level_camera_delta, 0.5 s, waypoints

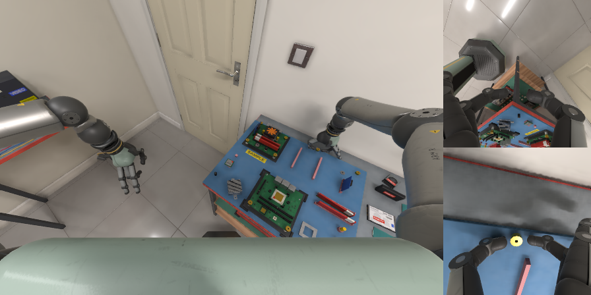R 535 678 469, 5 100 -1, 93 -5 -36, 31, tips 0 -25 129, 23 101 130, 0 24 131, -23 102 129. L -332 555 291, 18 98 -1, -1 1 100, 27, tips 0 24 129, 23 -102 129, 0 -21 130, -23 -102 129. Base. Head 0 54. Camera 691, 0 81 58, 100 0 0

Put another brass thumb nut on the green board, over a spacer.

R500500500500500500483t500507500i500501499m500489500r500499501 L499500500500500500501t500500500i500500500m500500500r500500500 B500500500
